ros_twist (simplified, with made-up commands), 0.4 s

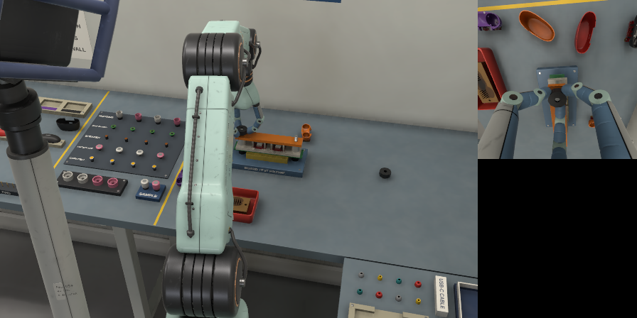R 543 -132 98, -1 0 -100, 60 -80 0, 22, tips 0 -19 145, 19 5 145, -13 13 145. Base. Camera -628 -8 1002, 76 -7 -65, -12 -99 -2

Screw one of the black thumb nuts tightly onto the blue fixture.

twist: {linear: {x: 0.000, y: 0.001, z: 0.000}, angular: {x: -0.01, y: 0.00, z: -1.07}}
gripper: {position: 0.007}
thumb: {thumb_x: 0.000, thumb_y: 0.010, thumb_z: -0.010}
index: {index_x: -0.014, index_y: 0.001, index_z: -0.016}
middle: {middle_x: 0.006, middle_y: -0.013, middle_z: -0.015}
cmd_vel: {linear: {x: 0.000, y: 0.000}, angular: {z: 0.000}}
